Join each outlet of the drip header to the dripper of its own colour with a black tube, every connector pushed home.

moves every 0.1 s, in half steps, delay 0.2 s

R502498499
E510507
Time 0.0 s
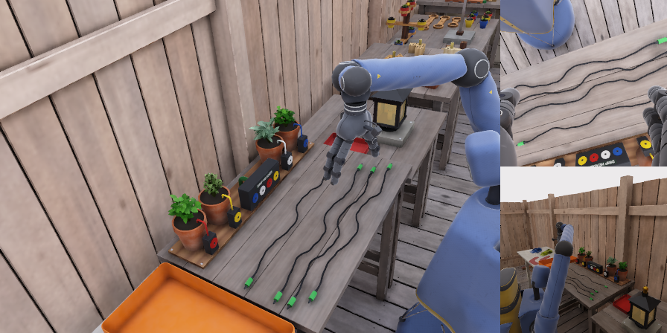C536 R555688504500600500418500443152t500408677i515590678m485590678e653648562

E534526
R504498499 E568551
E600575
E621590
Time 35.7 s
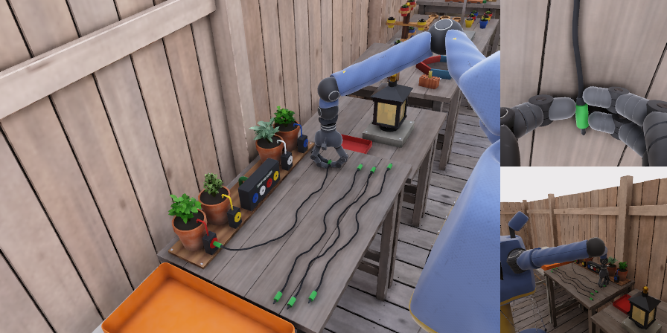C536 R551764609500600500409500541010t500480659i515508660m485516660e653640611

Rt500527482i500479486m500478487
R501498496
R501490496i500478486
R501480496500498500500
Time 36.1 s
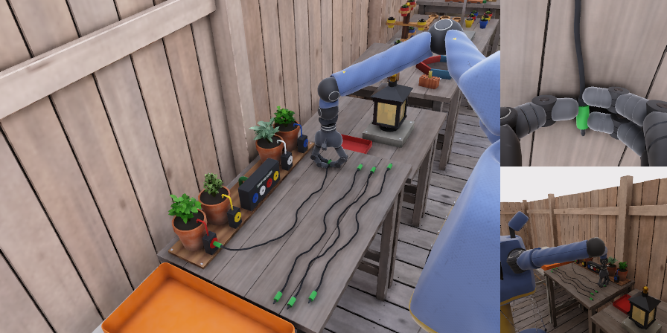C536 R551765609500600500409500541005t500484657i515508659m485515659e653640611

R500464497500494500500i500477485m500478487
R497454494501488499500
R494446489501480499500
R488442481500470500500t500524483i500478485m500480488e491466489
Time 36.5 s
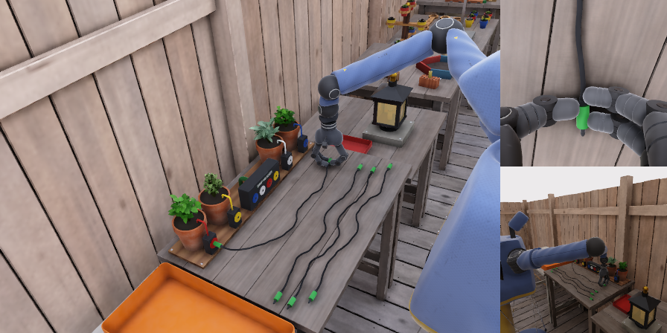C536 R551761609500600500408500539005t500484657i515508660m485515659e654639611

R475442469500466500500t500521486i500480487m500482490e480462487
R463450455500464500500t500520488i500481489m500484492e464468486
R454466441499464499500e451478488
R448480436499464499500t500519488i500482489e443484488
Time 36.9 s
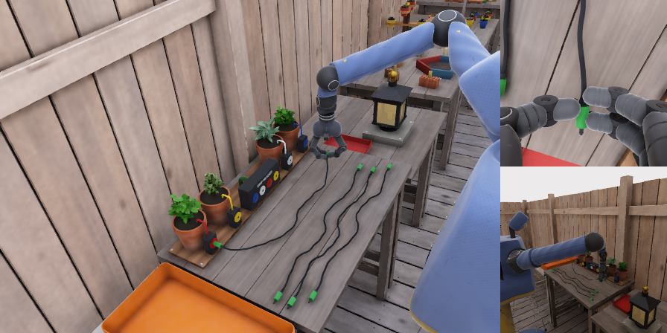C536 R547748604500600501402499517003t500485658i515508660m485513659e650629608

R446490432500466500500e436490487
R446494432500466500500i500481488e437492486
R446496432500464500500e437494486
R446498432500464500500e434494483
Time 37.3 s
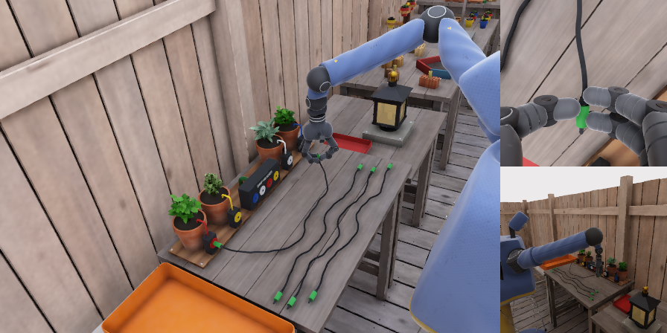C536 R537745593500600500400500494004t500485658i515508661m485513660e640626605

R446498432500464500500e436494482
R446498432499464501500e437496480
R443498432499464501500e437496477
R445500436499466501500e434498475
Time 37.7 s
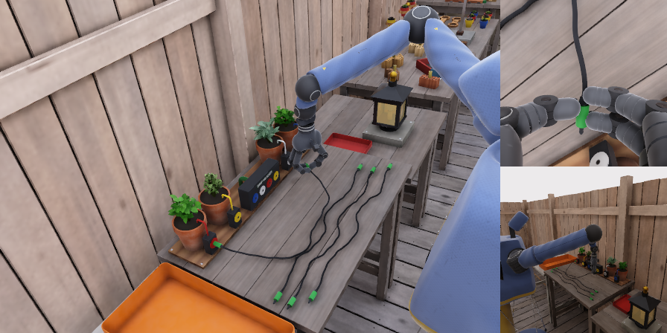C536 R526745579501600501405501468003t500485658i515508661m485513660e625623601

R444506443500466500500t500520487i500480488m500483491
R441512454500466500500
R442520471499464501500t500522486i500479487m500482490
R449522488499464501500t500524483i500477485m500480488
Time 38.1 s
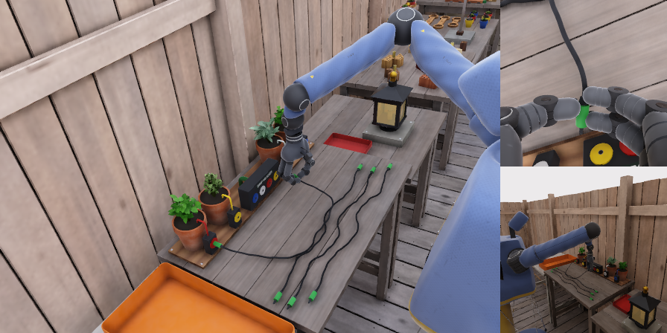C536 R512746564501600500419501441003t500485658i515508661m485513660e607622594

R460522499500466500500t500527481i500475483m500478486e461508483
R469518504501470501500t500527480e470506486
R478514507500476503500e481508494
R486510506500486503500m500477486
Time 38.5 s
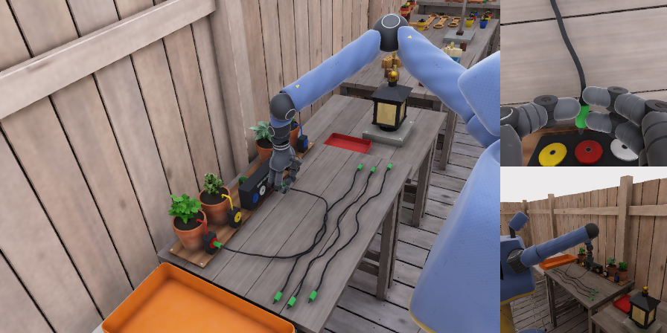C536 R503751562501600500435500424003t500485658i515508661m485513660e599624590

R494504503501494501500t500526482i500476484m500478487
R499500499500498500500t500523484i500478486m500481489
R500496497t500520487i500481488m500483490
hold
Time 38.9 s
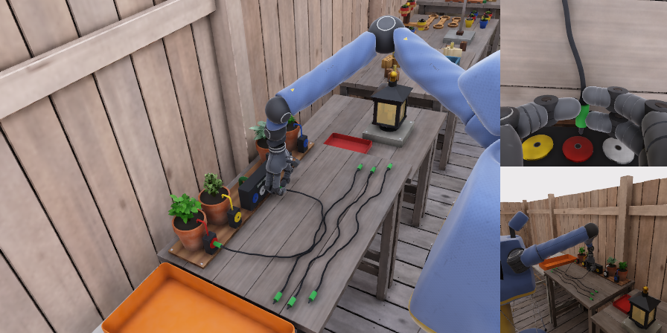C536 R499754564500600500444500417003t500485659i515508661m485513660e597624589

hold
R499490501501502501500
R496484507
R492486509501502499500
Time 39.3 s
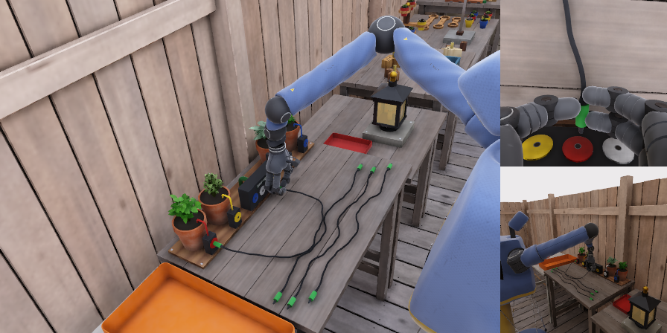C536 R499754564500600500445500417003t500485659i515508662m485513660e597624589

R489494506
R486498503
R487498505
R490498505
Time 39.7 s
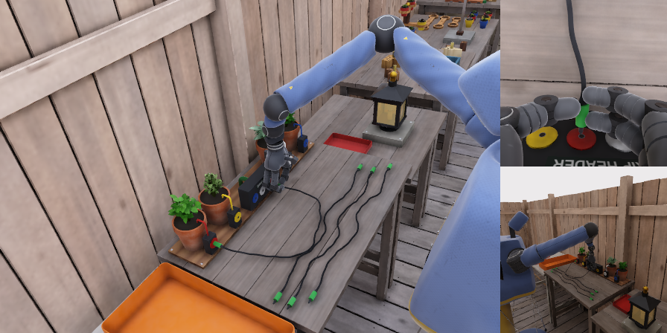C536 R497752566500600500443500418003t500485659i515508662m485513660e596623588

R492498503
Rt500523484i500478486m500481489
Rt500525482i500477484m500479487
Rt500527479i500475482m500477485
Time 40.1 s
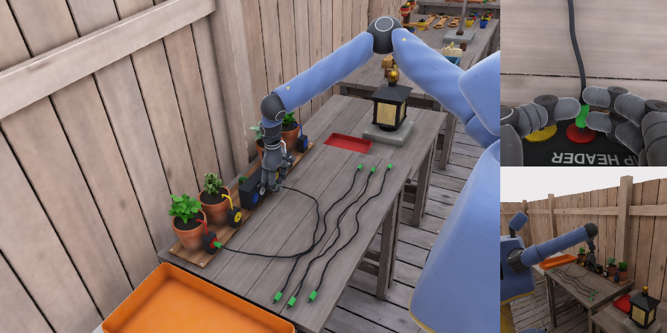C536 R496752567500600500444500417003t500485659i515508662m485513660e595624588

hold
R496496502
R490496505
R486496506
R482494511
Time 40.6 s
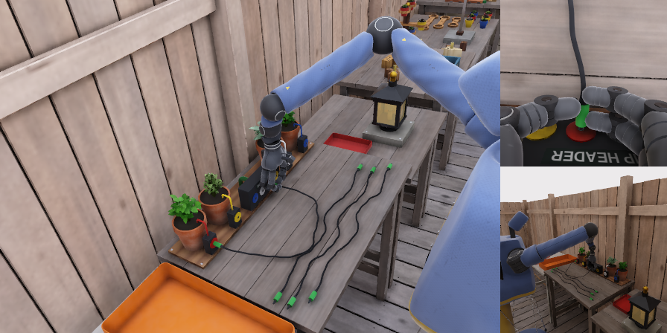C536 R495752567500600500444500417003t500485659i515508662m485513660e594624588

R478494512
R479496514500494500500
R482494514501488501500
R481494512500492500500
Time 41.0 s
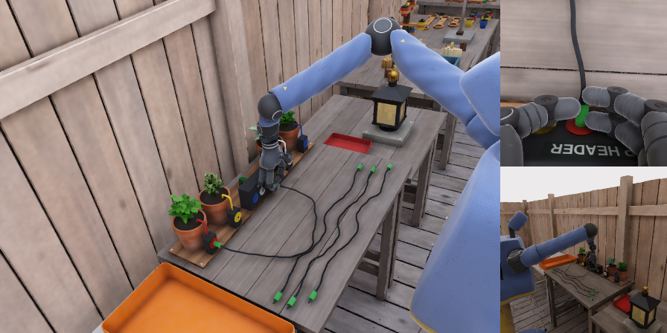C536 R494752568500600500445500417003t500485659i515508661m485513661e593625587

R481494512500498500500
hold
hold
R493494505
R501494499e507492501
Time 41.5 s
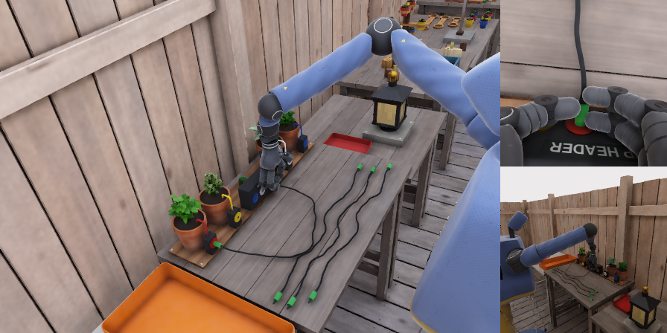C536 R494752568500600500449500414003t500485659i515508662m485512660e592625587

R504494496
R505494494
hold
hold
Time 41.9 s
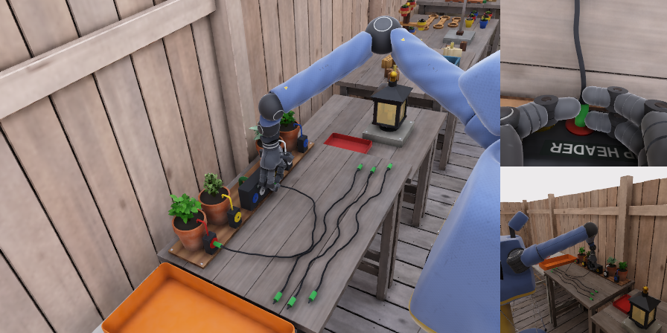C536 R494752568500600500448500414003t500485659i515508661m485512660e593623587

hold
R501496496t500525482i500478485m500480487
R500496497t500511492i500494492m500493493
Rt500494498i500512497m500508498
Rt500487501i500519499m500514500
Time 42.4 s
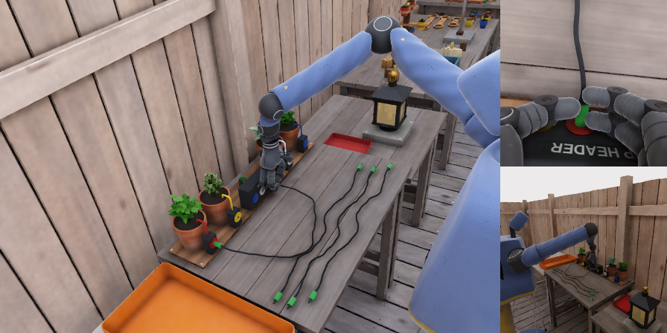C536 R494751568500600500449500414003t500485659i515508661m485513661e594623587

R500496497t500485502i500519500m500515501
Rt500489501i500512501m500510501
Rt500497499i500504500m500503500
hold
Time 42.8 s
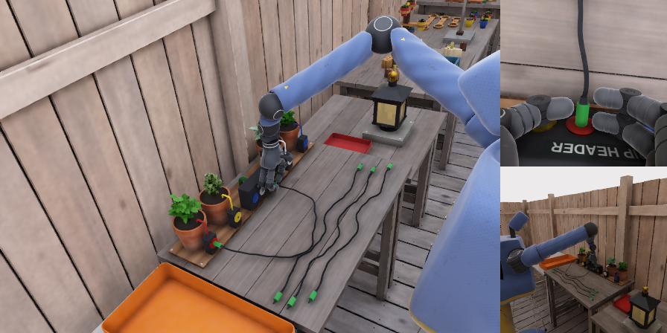C536 R494751568500600500449500414026t500475659i515523660m485523660e594623587

Ri500499500
R501490496
R504480496
R505470488500498500500
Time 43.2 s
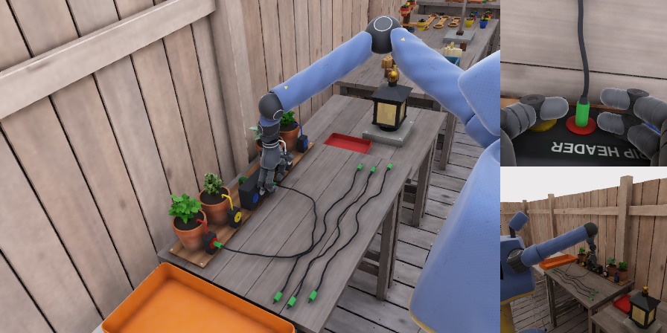C536 R494751568500600500449500414033t500472658i515527660m485527660e594623587

R506462476
R507462457500492500500
R504468439500484500500e492476482
R504480422500474500500
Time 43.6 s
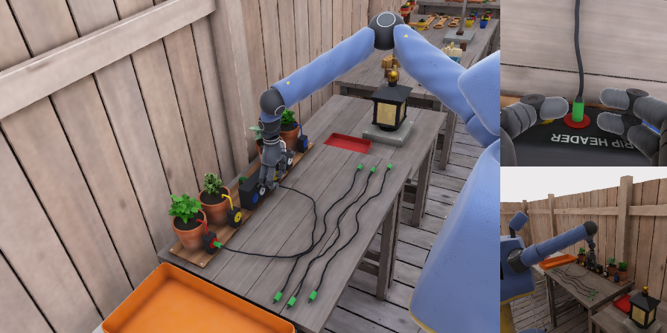C536 R495745565500600500450500413033t500472658i515527660m485527660e595620587

R502486409501468499500
R502494404500464500500
R500498400499462499500
R503498402499464499500e466488469
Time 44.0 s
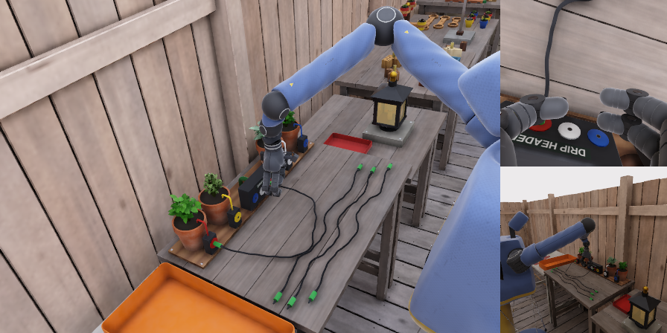C536 R496741548500600501469501405033t500472658i515527660m485527660e593615582

R503498402500464500500e465486465
R501496401500464500500e463488466
R501498401499464499500e462492465
R501498401499464499500e462492462
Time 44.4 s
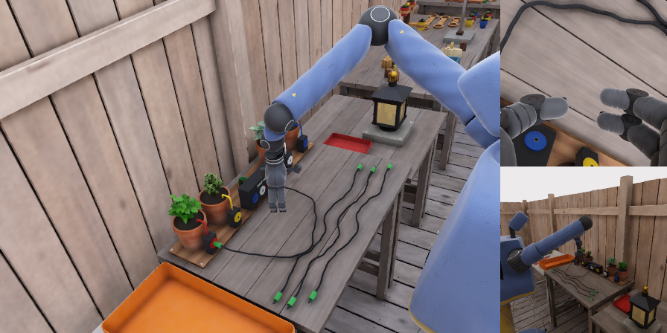C536 R496742528500600501496501400033t500472658i515527660m485527660e586611575

R502500404499464499500e462494462
R500498402499464501500e460492458
R501498401499464501500
R501498401499464499500
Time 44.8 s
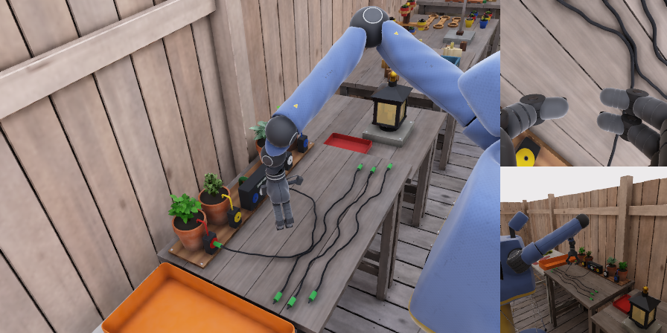C536 R496742507500600501523501403033t500472658i515527660m485527660e577608566

R501498401499464499500
R500500402500464500500
R500502402500464500500e459492441
R499510404500464500500
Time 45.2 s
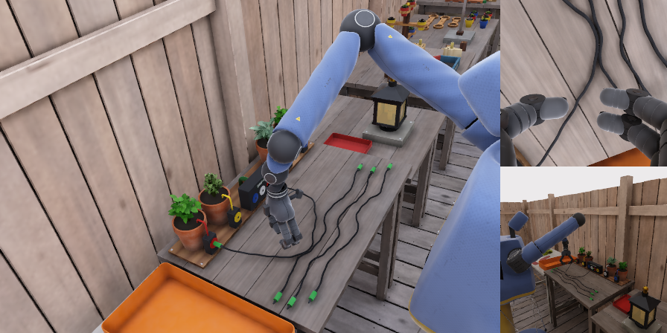C536 R497742486500600501548500412033t500472658i515527660m485527660e568606555

R495522408499464499500
R489534420497462500500
R487544434499462501500
R488546451499464501500
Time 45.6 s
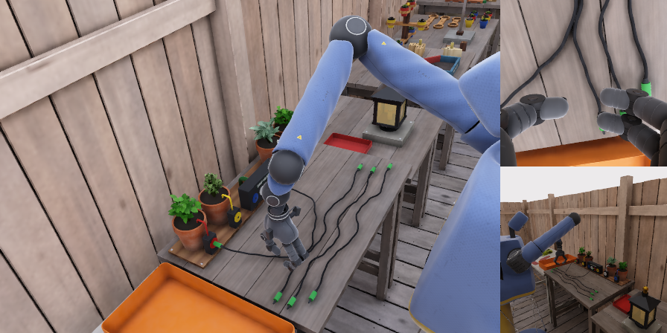C536 R496745467501600501570500428033t500472658i515527660m485527660e558606541

R489542465500466500500e470518464
R492532479500472500500
R495524485499480501500
R497514492499490501500
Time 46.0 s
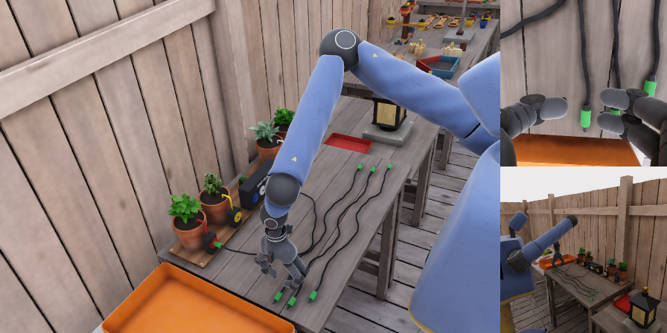C536 R493755457501600501586500449033t500472658i515527660m485527660e550611532

hold
hold
hold
hold
hold
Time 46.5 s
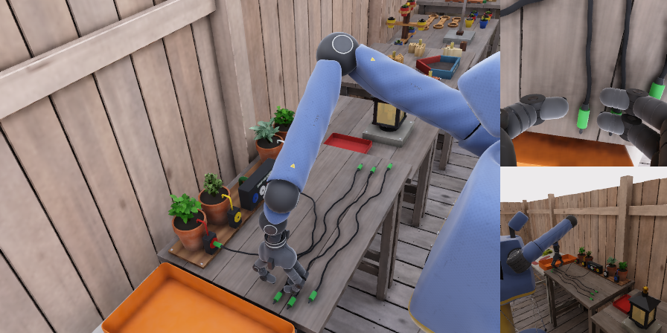C536 R492758456500600500589500455033t500472658i515527660m485527660e548612529

hold
R503500500
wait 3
R494506492495500493500t500501500i500499500m500499500
R488514486491498486500t500507497i500494498m500494498
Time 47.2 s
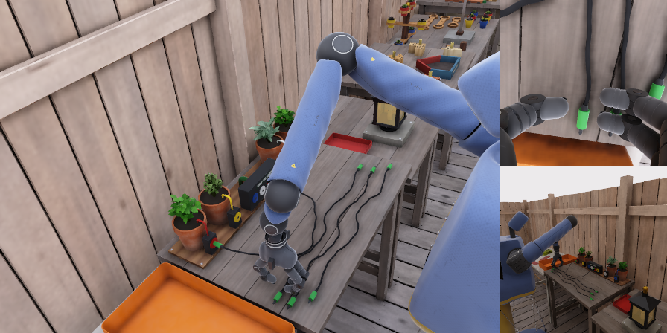C536 R493758456500600500589500455033t500472658i515527660m485527660e548612530

R485520484491498486500t500502499i500498499m500498499
R485520484494500489500t500509496i500492497m500493497
R489520485495500493500t500500501i500499500m500499500
R493516490t500505499i500495499m500495499
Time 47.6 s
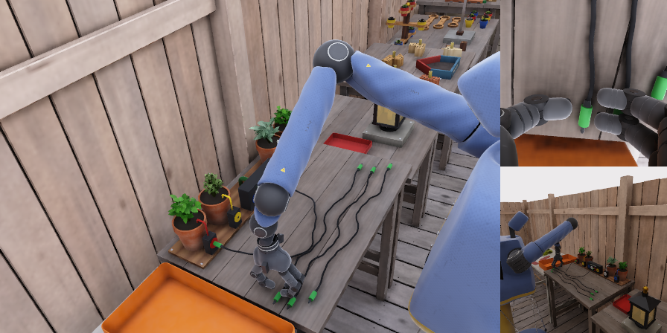C536 R490761453508600495589490456025t500476657i515524659m485523659e545617530

R498508496t500496503i500503502m500503502
R501502499m500503502
Rt500495502i500505502m500505502
Rt500495502m500502501
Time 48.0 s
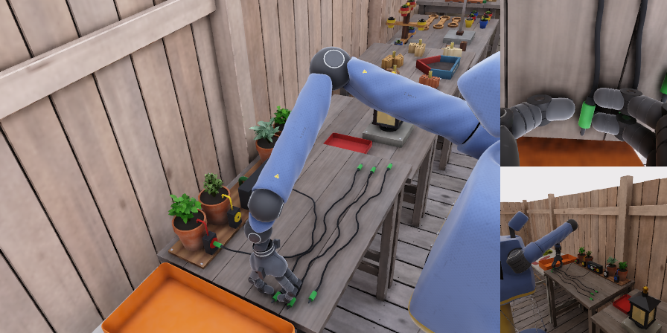C536 R489764452511599493589488456020t500478657i515521659m485521659e543621528

Ri500501500
Rt500503502i500496500m500496500
R501502499t500504502i500495500m500495500
Rm500495500
R504504498t500503501i500495500m500495500
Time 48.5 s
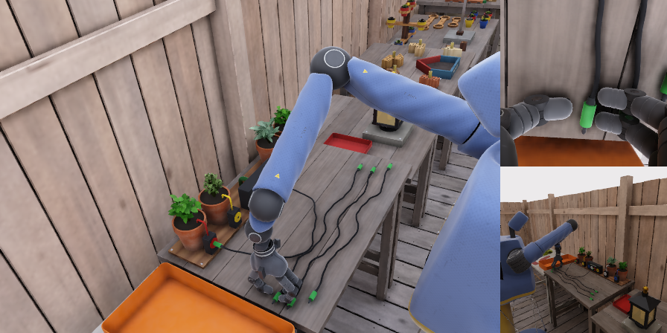C536 R489764452510599493589488456025t500476657i515524660m485524660e543621528

Ri500495500m500495500
Rt500502501i500495500m500495500
Rt500502501i500495500m500495500
Rt500502501i500495500m500495500
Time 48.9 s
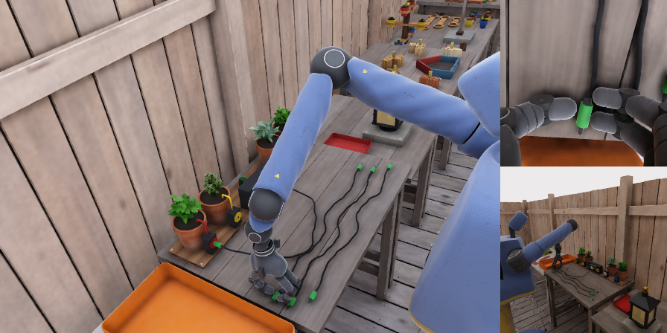C536 R488764452510599494589488456014t500481658i515518660m485518660e543621528

Rt500498501i500495500m500499500
Ri500495500m500501500
Ri500495500
Ri500495500
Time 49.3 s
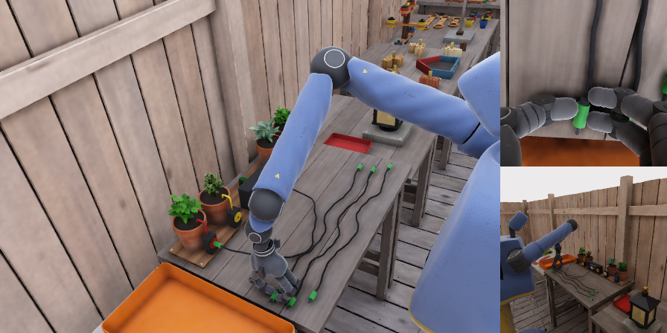C536 R489764452510599494589488456009t500482658i515514660m485514661e543621528

Ri500494500
Rt500504499i500496498m500496498
Rt500514493i500488492m500487493
Rt500523486i500481487m500480488
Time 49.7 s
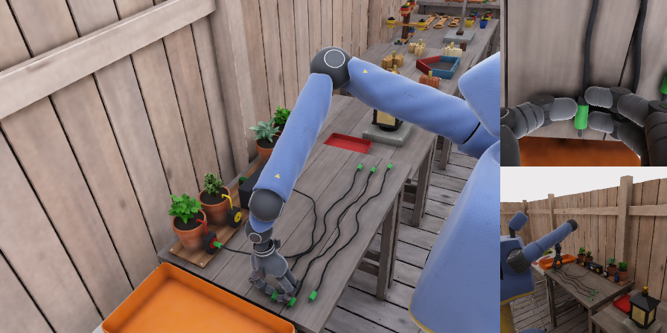C536 R489764452510599493589488456009t500481657i515510661m485515660e543621528

Rt500526483i500479485m500478486
hold
Rt500524484i500478486m500478487
hold
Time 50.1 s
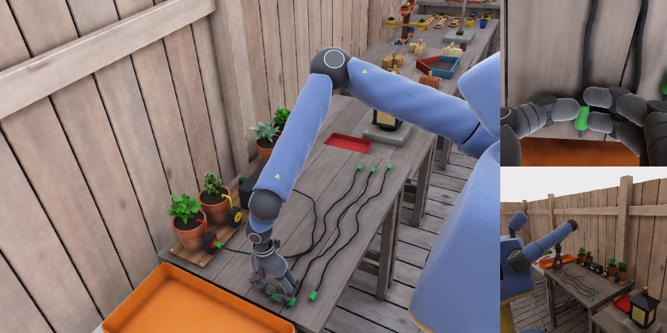C536 R489765452510599493589488456004t500485656i515509660m485514659e543622528

Rt500524484m500477487
hold
R503494497
R503486497
R501474499501506501500t500524484
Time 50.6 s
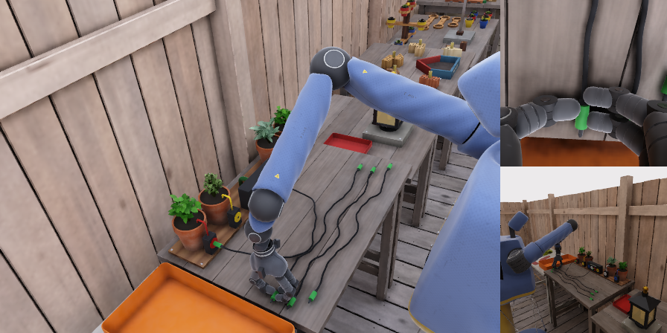C536 R489764452510599493589488456004t500485657i515509660m485513660e543622528

R503464500501512501500t500521487i500480488m500480488e512480505
R503458503501520501500t500518489i500483490m500482490
R499452507501530501500
R498448517501534501500t500519489
